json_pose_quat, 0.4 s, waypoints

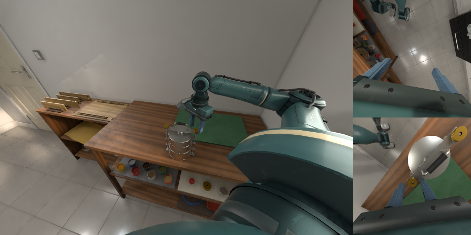R 368 -378 202, -1 0 -100, 100 5 -1, 42. L 388 309 334, 0 0 -100, 0 100 0, 110. Base. Head -38 36. Camera 98 -54 554, 64 -50 -59, -61 -79 0
{"right": {"position": [0.368, -0.378, 0.202], "rotation": [0.001, -0.689, -0.725, 0.003], "gripper": 0.042}, "left": {"position": [0.388, 0.309, 0.334], "rotation": [0.000, -0.001, 1.000, 0.000], "gripper": 0.110}, "base": [0.000, 0.000, 0.000], "head": [-0.662, 0.627]}

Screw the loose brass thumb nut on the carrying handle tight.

{"right": {"position": [0.332, -0.366, 0.265], "rotation": [0.002, -0.689, -0.725, 0.004]}}
